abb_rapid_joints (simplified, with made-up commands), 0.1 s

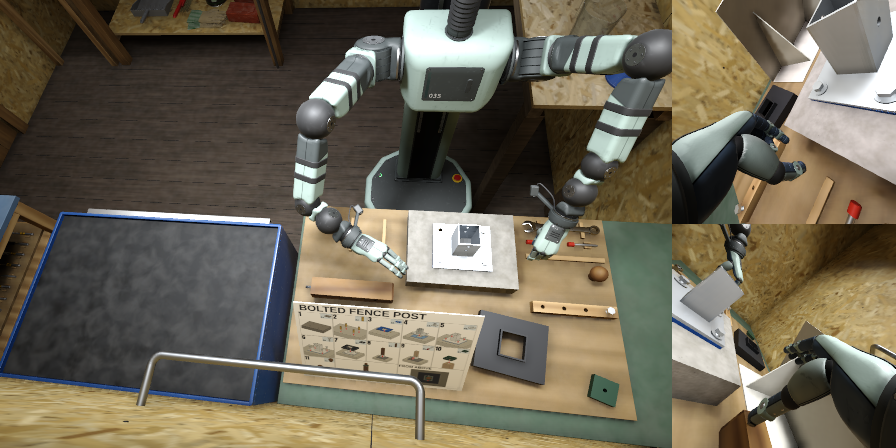R joints 112 23 -2 81 -67 -4 -61, 589 -134 145, 31 53 -79, 39 69 62, 81, tips 13 -10 103, 18 89 104, 3 90 105, -11 90 102. L joints 142 23 -1 114 -6 4 -39, 517 240 121, -1 0 -100, -93 36 0, 19, tips 12 -17 105, 12 -62 105, 5 -36 62, -8 -34 55. Torso joints 708. Base. Camera 889 -161 1136, -38 -12 -92, -10 99 -9
T_ROB_R: MoveAbsJ [112.5,23.0,-1.6,80.8,-67.1,-4.1,-60.7], v10, fine, tool0;
T_ROB_R: g_MoveTo 80.6;
T_ROB_R: Set_thumb [12.6,-10.4,103.3];
T_ROB_R: Set_index [17.7,89.0,104.3];
T_ROB_R: Set_middle [3.3,89.6,105.3];
T_ROB_R: Set_ring [-10.5,89.9,102.2];
T_ROB_L: MoveAbsJ [142.3,22.6,-0.7,114.3,-5.9,3.7,-39.2], v10, fine, tool0;
T_ROB_L: g_MoveTo 19.1;
T_ROB_L: Set_thumb [12.4,-17.4,104.7];
T_ROB_L: Set_index [12.4,-61.8,105.1];
T_ROB_L: Set_middle [5.3,-36.4,62.0];
T_ROB_L: Set_ring [-8.3,-34.0,54.9];
Set_torso [708.4];
Set_base [0.0,0.0,0.0];

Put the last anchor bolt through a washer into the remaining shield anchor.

T_ROB_R: Set_thumb [12.5,-10.3,103.3];
T_ROB_R: Set_ring [-10.6,89.9,102.2];
T_ROB_L: MoveAbsJ [139.5,25.7,-3.4,105.5,-7.9,-2.2,-42.1], v400, fine, tool0;
T_ROB_L: Set_thumb [12.5,-16.5,104.7];
T_ROB_L: Set_index [12.4,-61.9,105.1];
T_ROB_L: Set_middle [5.3,-36.4,62.1];
T_ROB_L: Set_ring [-8.8,-34.3,54.7];
Set_base [0.0,-0.1,0.0];
